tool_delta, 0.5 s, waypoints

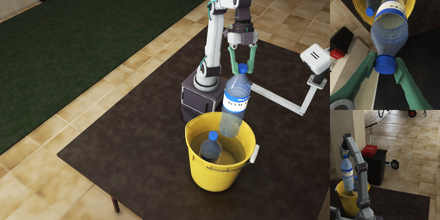R 254 622 769, 8 88 -47, 99 0 16, 30. Camera 1964, 0 73 69, 100 1 0

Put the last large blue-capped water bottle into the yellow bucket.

R587500661500500500485
